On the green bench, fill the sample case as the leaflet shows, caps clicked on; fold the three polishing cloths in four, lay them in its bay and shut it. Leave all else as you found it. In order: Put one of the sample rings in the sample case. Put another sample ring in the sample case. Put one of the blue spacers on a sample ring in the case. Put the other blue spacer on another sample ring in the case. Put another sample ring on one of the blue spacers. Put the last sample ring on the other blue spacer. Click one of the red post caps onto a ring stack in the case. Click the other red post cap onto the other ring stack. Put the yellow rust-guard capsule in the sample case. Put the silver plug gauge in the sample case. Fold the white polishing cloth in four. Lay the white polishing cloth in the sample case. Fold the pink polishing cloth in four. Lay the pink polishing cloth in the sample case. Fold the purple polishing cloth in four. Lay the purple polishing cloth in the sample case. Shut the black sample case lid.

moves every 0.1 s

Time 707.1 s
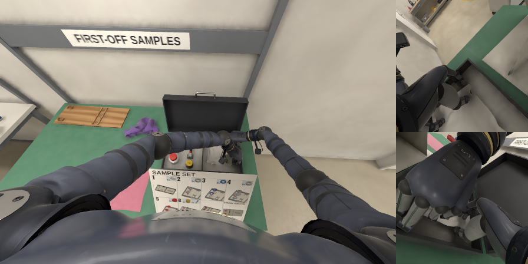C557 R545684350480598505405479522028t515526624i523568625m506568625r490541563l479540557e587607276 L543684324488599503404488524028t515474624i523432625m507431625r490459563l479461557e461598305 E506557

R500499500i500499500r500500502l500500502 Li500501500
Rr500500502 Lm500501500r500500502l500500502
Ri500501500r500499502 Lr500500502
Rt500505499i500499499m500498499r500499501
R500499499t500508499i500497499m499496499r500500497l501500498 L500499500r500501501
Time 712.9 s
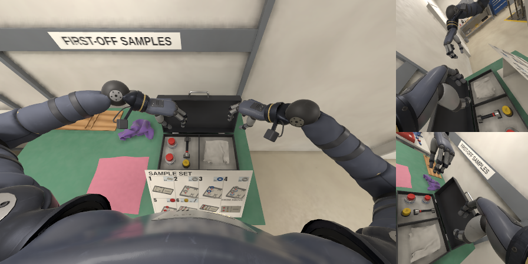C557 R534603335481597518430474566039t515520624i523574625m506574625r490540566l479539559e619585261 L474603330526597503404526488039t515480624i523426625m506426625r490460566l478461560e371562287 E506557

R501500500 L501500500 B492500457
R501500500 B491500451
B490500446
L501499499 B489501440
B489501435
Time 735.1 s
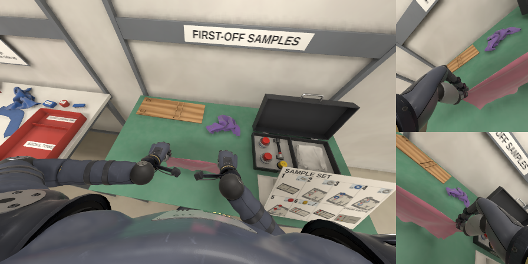C557 R520645308503599517514483597000t515539625i522548625m507549625r490543556l478542551e571623218 L458645317502598517486517402000t514462625i523453624m506453625r490458556l478458551e376586277 E506557

R469496507e476507518 L469496508
R472497505e486506523 L472497507500501500500
R477498505e487505518 L476498506
R483499504e487503510 L482499504
R488499502 L487500503
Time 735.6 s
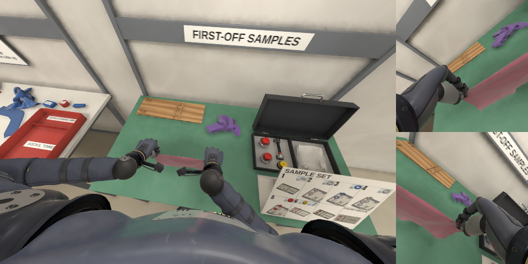C557 R507644310504599517514483597000t515539625i522548625m507549625r490543556l478542551e561626227 L445644320502599517485517403000t514462625i523454624m506453625r490458556l478458551e367572271 E506557

R494499501 L493500501
hold
R501501500
hold
hold
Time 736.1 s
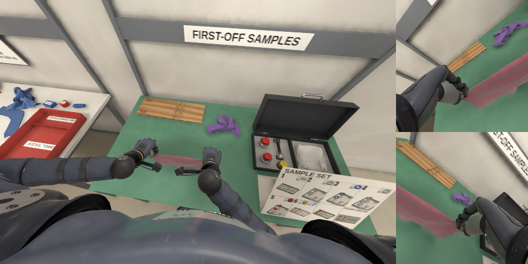C557 R506644311503599517514483597000t515539625i522548625m507549625r490543556l478542551e559626227 L444644320502599517486517403000t514462625i523453624m506453625r490458556l478458551e366571270 E506557

hold
hold
hold
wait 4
R500503500 L500504500
R500508500500501501500 L501508501
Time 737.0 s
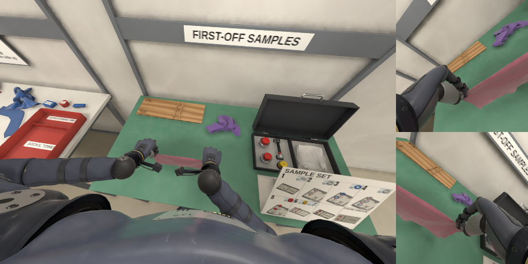C557 R506645311503599517515483597000t515539625i522548625m507549625r490543556l478542551e559626227 L444646320502599517486517403000t514462625i523453624m506453625r490458556l478458551e366571270 E506557

R501513501499501501500 L502512501499500500500
R501515503498500501500 L502514503498500500500
R501517505498500501500 L502516505497500500500
R501516507497500501500 L503516509497500500500
R502513512496500501500e502501513 L503513514496500501500
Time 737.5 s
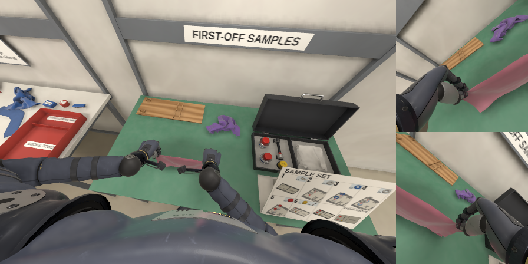C557 R506654313502599512515488598000t515539625i522548625m507549625r490543556l478542551e560626228 L445654323502599512486513402000t514462625i523453624m506453625r490458556l478458551e369576272 E506557

R503510517495500501500e505501524 L503509517495500501500
R504508520494500501500e507500529 L504507519494501501500
R504507520495500501500e504499526 L504506520495501501500
R503508519495500501500e500499522 L503507520495500501500
R502509518495500501500e502498523 L503509518495500501500
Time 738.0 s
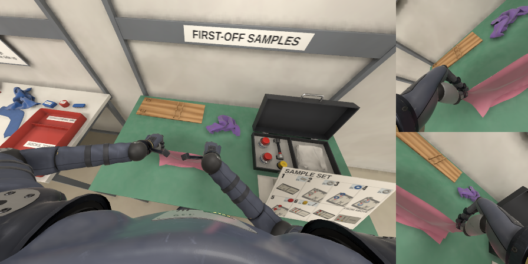C557 R508658323500600502516498599000t515539625i522548625m507549625r490543556l478542551e561626240 L447658333500600502485502401000t514462625i523453624m506453625r490458556l478458551e373578279 E506557

R502509518495500501500e506496526 L502510517495500501500
R503511518494500501500e504496523 L502510517495500500500
R504512517494500501500 L503511517494500500500
R503512516495500501500 L503512516495500501500
R502510514496500501500 L503511514496500501500
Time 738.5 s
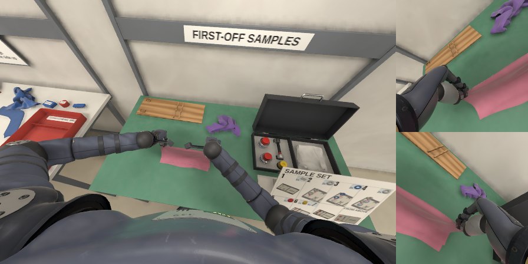C557 R509664331499600493516507599000t515539625i522548625m507549625r490543556l478542551e562625251 L448664341499600493485493401000t514462625i523453624m506453625r490458556l478458551e378581286 E506557

R502509512496500501500 L501509511496500501500
R502507509 L501507508497500501500
R501505506498500500500 L501505506498500500500
hold
L500500501
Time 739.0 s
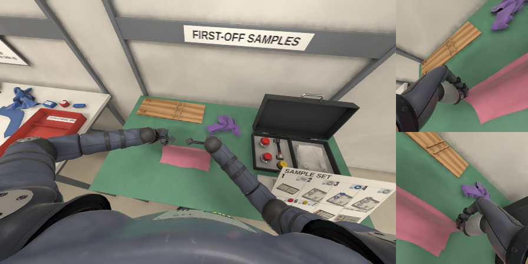C557 R510667335498599488515512598000t515539625i522549625m507549625r490543556l478542551e560624256 L449667345498599488485488402000t514462625i523453624m506453625r490458556l478458551e382582290 E506557

R500500499
hold
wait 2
R501501500
hold
hold
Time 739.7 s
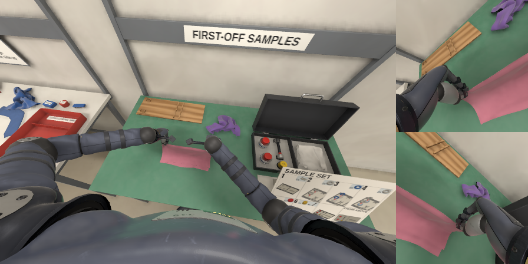C557 R510668335498599488516512598000t515539625i522549625m507549625r490543556l478542551e560624256 L449667345498599488485488402000t514462625i523453624m506453625r490458556l478458551e382582290 E506557

hold
R501502502499500500500 L500503502499500501500
R501505505498500500500 L501506504498500501500
R501507508497500501500 L501508508497500500500
R501509510497499501500 L501510510496500500500
R501511511496499501500 L501511511496500501500e511501512
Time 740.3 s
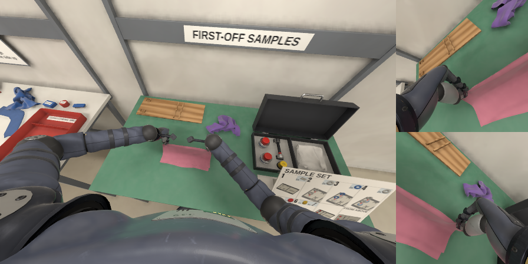C557 R510671338497599484515516598000t515539625i522549625m507549625r490543556l478542551e559623259 L449671347498599484485484402000t514462625i523453625m506453625r490458556l478458551e385583292 E506557

R502512511495500500500 L502512512496500501500
R502512512495500500500 L502513512495500501500
R502513512495500501500 L502513512495500501500
R502512512495500501500 L502512512495500501500
R501512512494500501500 L502512512495500501500
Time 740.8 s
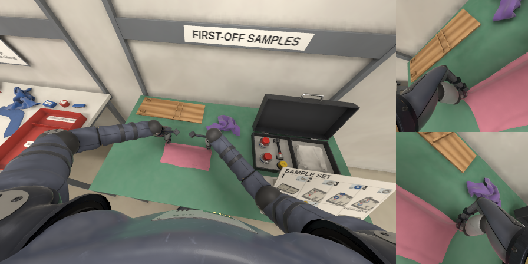C557 R511678344496597474514526596000t515539625i522549625m507549625r490543556l478542551e556621266 L450677353496597475486474404000t514461624i523453624m506453626r490458556l478458551e392585299 E506557

R502512511494500501500 L502512512495500501500
R502511511495500501500 L501512511494500501500
R502510510496500501500 L501511509495500501500
R502509508496500501500t503530486 L501508508496500501500
R501506506497500500500 L501505506497500501500
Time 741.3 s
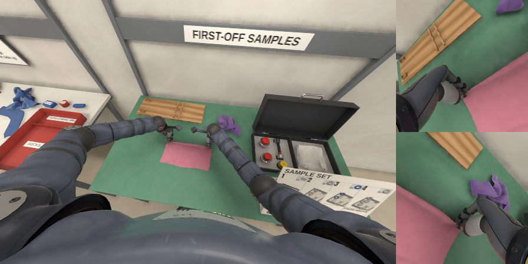C557 R512683349494593465514535592000t515539624i522549625m507549625r490543556l478542551e552617274 L451683359495594465486465407000t514461625i523453624m506453626r490458556l478458551e401587304 E506557

R500504504498500500500 L501504504498500500500
L500502502
hold
L500500500500500500500
hold
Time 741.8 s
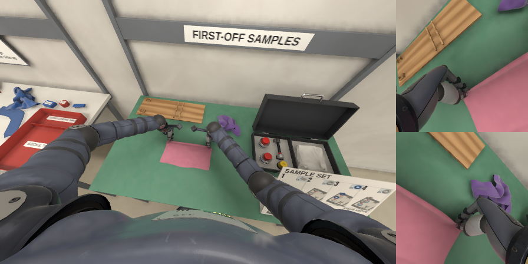C557 R512684350494593463514537592000t515539624i522549625m507549625r490543556l478542551e551616276 L451685360495593464486463408000t514462625i523453624m506453626r490458556l478458551e403588305 E506557

hold
R501500500
Rm498488493 Lt504472487m499514492
Rt502519492i500495497m499496496r500499502l500499501 L500499500t503482492i499502499m500504495r500500502l500501501
Rt500497499i502512501m500513500r500499504l501498505 Lt502503499i501487502m501485501r500502506l500501503
Rt500482500i501523500m500520500r500497507l501497506 Lt501518500i502477502m501478500l501503506
Rt499477500i500521500m500518500r500498508l501498507 Lt500521500i500476500m500480500r500502508l501502507
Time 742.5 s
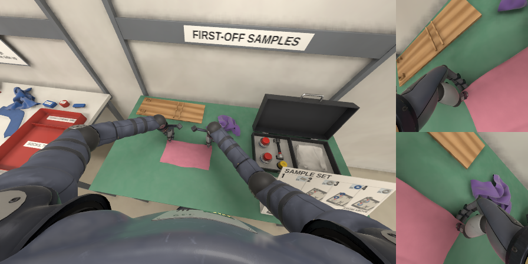C557 R512685350494593463514537592016t515532624i524564626m507563625r490541561l479539556e551616276 L451684360494593464486463408016t515469624i524439626m507437626r490459561l479461555e403588305 E506557

Rt499481501i500516500m500516501 Li500484499m500483499
Rt500492500r500500502l500500502 Lt500507500i499491499m500492500r500499503
Ri500502500r500500501l500500501 Lm500496500r500500501l500500501
Rm500501500r500500501 Li500498500
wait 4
R500499501
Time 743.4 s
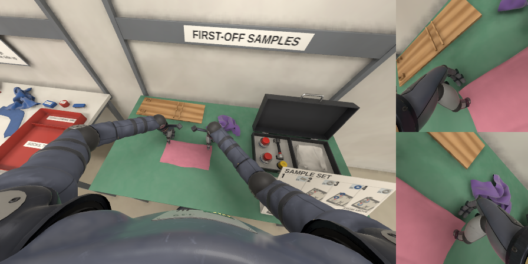C557 R512685350494593463514537592040t515519624i524574625m507574625r490540566l478539559e551616276 L451684360494593464486463408040t515481624i524426625m507426625r490460566l479461559e403588305 E506557

L500499500
hold
R500499500 L500499501
R500498501 L500498501
R501495501 L501495502
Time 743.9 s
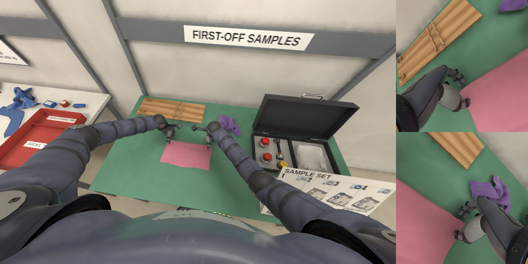C557 R512684351494593463514537592040t515519624i524574625m507574625r490540566l478539559e551616277 L451684360494593464486463408040t515481624i524426625m507426625r490460566l479461559e403588305 E506557

R501491501 L501491502
R501489502 L500489501
R500492501 L500492500
hold
R500500500
hold
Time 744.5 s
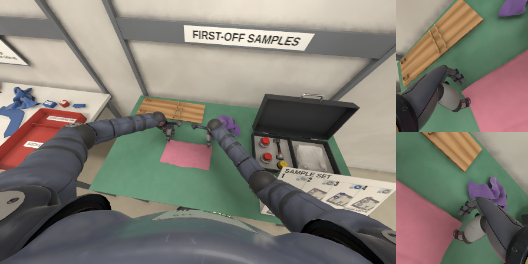C557 R512680351494593463514537592040t515519624i524574625m507574625r490540566l478539559e552616277 L451680361494593464486463408040t515481624i524426625m507426625r490460566l479461559e402586305 E506557

L501500500500501500500
R499497501500497500500 L501498498501503500500
R497495501501494500500 L500496495502506499500
R496493501503491501500 L500494491503509498500e488493497
R495492501504489501500 L501493489504511498500
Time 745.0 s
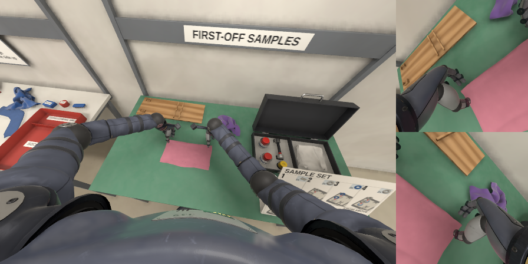C557 R511678352497594465504535594040t515519624i524574625m507574625r490540566l478539559e552615277 L451678358492594468476467409040t515481624i524426625m507426625r490460566l479461559e399585304 E506557

R495491502504487500500 L501492488505512498500
R493491502504486501500 L502493486505514498500
R493491502504485501500 L503493486505515497500
R493492501504485501500 L503494486505515497500
R492493501504486501500 L503495487505514497500
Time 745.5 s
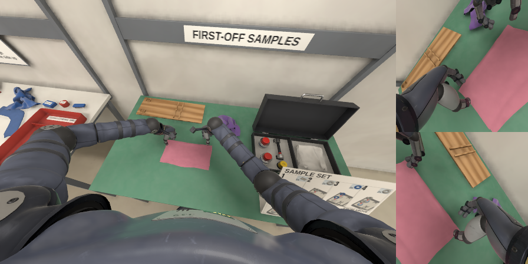C557 R508674353505596473478527594040t515519624i524574625m507574625r490540566l478539559e556615277 L453675352490597480451477416040t515481624i524426625m507426625r490460566l479461559e391582300 E506557

R492495501504486501500e508498503 L504495487505514497500
R492496501504485501500 L505496487505515497500
R492497500504485501500 L505498487505515497500
R491499500504485501500 L505499488503515497500
R491500500503485502500 L505500489502515498500
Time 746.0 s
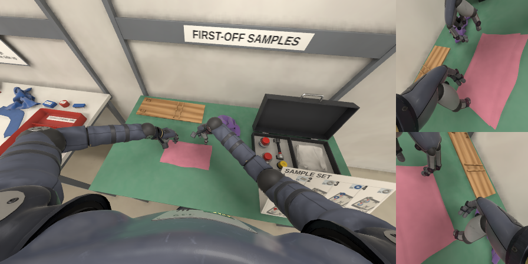C557 R503672354510598483452520586040t515519624i524574625m507574625r490540566l478539559e559614278 L455673346491599491428487431040t515481624i524426625m507426625r490460566l479461559e386579297 E506557

R491500500502485503500 L506500489502515498500
R491500500502485503500 L507500489501515497500
R490501500502486503500 L508501488500516497500e503489510
R490502499502486503500 L509501488500516497500e505489511
R489502499502485503500 L510501488500515497500e506492510
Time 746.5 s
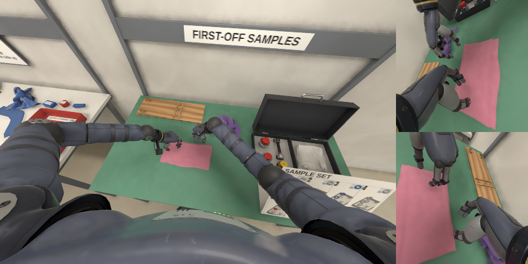C557 R498673354509599489429514569040t515519624i524574625m507574625r490540566l478539559e559613281 L460674339494600495411492455040t515481624i524426625m507426625r490460566l479461559e386575300 E506557

R489502499502485503500 L511501489501515498500e507494510
R488502499502485504500 L511502489501516498500
R488503498502485504500 L511503489501516497500
R488504498502485503500 L512503490501516497500
R487504498502485503500 L512503489501516498500
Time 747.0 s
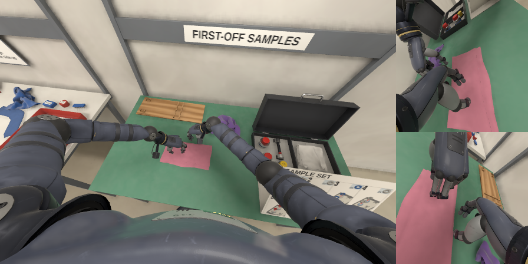C557 R491674354505600495412507547040t515519624i524574625m507574625r490540566l478539559e557611284 L466675334497600498402497483040t515481624i524426625m507426625r490460566l479461559e390575303 E506557

R487504498502485503500 L513504489501516497500
R487505498502485503500 L514505490500516497500
R487506498502485503500 L513505492500515498500
R487508498502486503500e488492509 L513506493501515498500
R488512498502490503500e488491510 L513511493501511498500
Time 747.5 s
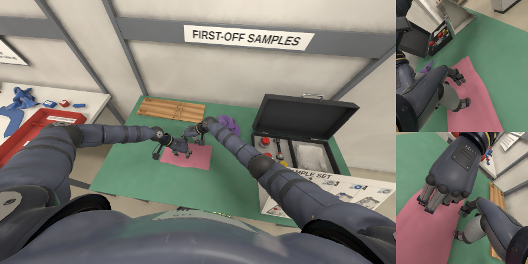C557 R483678353500600499402501522040t515519624i524574625m507574625r490540566l478539559e551607288 L473678329501600500401501511040t515481624i524426625m507426625r490460566l479461559e394582303 E506557

R490516498501494502500e487492508 L512516494500507498500
R492517498e487493506 L509517496
R494514498501499501500e490495505 L506514498
R497508499 L502508499
hold
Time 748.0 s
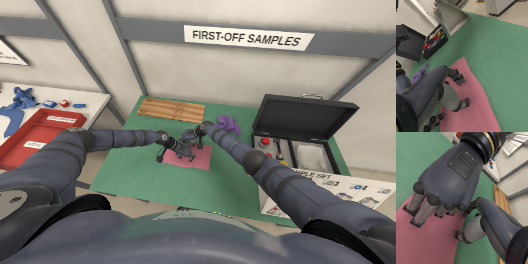C557 R480685352499600500402499518040t515519624i524574625m507574625r490540566l478539559e545604291 L477685328503600499401503515040t515481624i524426625m507426625r490460566l479461559e400588302 E506557

R500500500 L500500500
L500500500
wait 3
R501502500 L500502500
R501505499 L500505500501500501500
R500507499 L500507500
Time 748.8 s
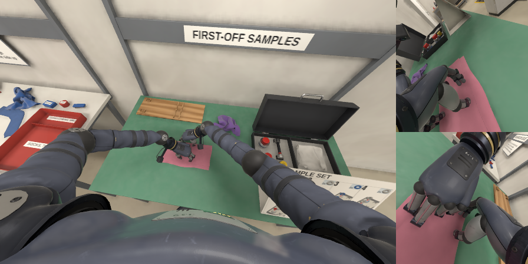C557 R480686352498600500402498518040t515519624i524574625m507574625r490540566l478539559e544604291 L477686328502600500401502515040t515481624i524426625m507426625r490460566l479461559e400589302 E506557

R500508499 L501508500500500501500
R500507500 L501508499
Rt500501500 L500507499t500499500
R501503500 L499506499t500498500
Rt500502500 L499505500
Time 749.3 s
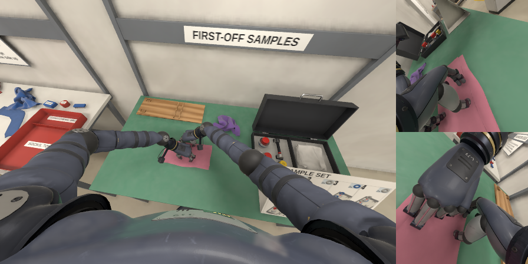C557 R480688353499600501402499518040t515518624i524574625m507574625r490540566l478539559e542604293 L477688329501600501401501515041t514482624i523427625m506426625r490460566l479461559e402590303 E506557

L499504500t501497500
hold
R501504499 L499503499
Rt500503500i500501500 Lt501497500
Lt501497500
Li501499500
Lt501497500
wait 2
Rt500506500i500495500m500495500 Lt500495500i500504500m500505500
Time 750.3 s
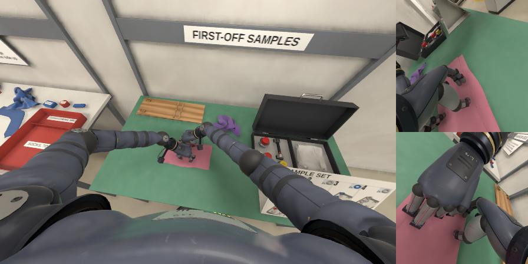C557 R480688352499600501402499518040t515519624i524574625m507574625r490540566l478539559e542604292 L477688328501600500401501515039t515480624i524426625m506426625r490460566l479461559e401590303 E506557

Rt500505500 L500504500
Rt500505500i500495500m500495500 Li500504500
Rt500505500i500495500m500495500 Lt500496500i500504500m500505500
Ri500495500m500495500 Lt500496500i500504500
Ri500495500m500495500 Lt500496500i500504500m500505500
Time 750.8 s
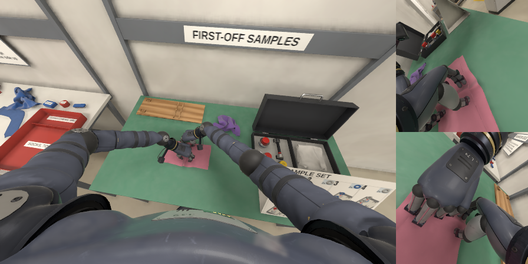C557 R480688353499600501402499518027t515524624i524566625m507566625r490540566l478539559e542604292 L477688329501600500401501515029t514477624i524432625m507433625r490460566l479461559e401590303 E506557

Rt500505500i500495500m500495500 Lt500495500i500504500m500505500
Rt500505500i500495500m500495500 Lt501495500i500504500m500505500
Rt500505500i500495500m500495500 Lt501495500i500504500m500505500
R501504500t500505500i500495500m500495500 Lt501495500i500504500m500505500
Rt500506500i500495500m500495500 Lt501495500i500504500m500505500
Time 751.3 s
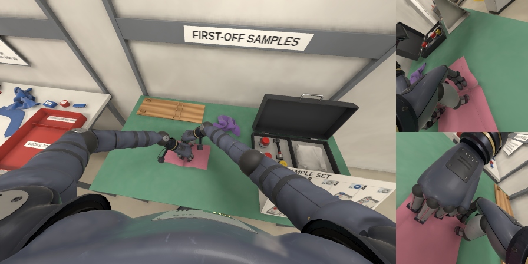C557 R480688353499600501402499518017t515528625i524560626m507559625r490540566l478539559e542604292 L477688329501600500401501515019t515473625i524438625m507440625r490460566l479461559e401590303 E506557

Rt500506500i500494500m500495500 Lt500495500i500504500m500505500
Rt500506500i500494500m500495500 Lt500495500i500504500m500505500
R501504499t500506500i500494500m500494500 Lt500494500i500504500m500505500
Rt500507499i500493499m500494499 Lt500494500i500504501m500506500
Rt500503499i499493498m500494499 Lt501496499i500504500m500506499
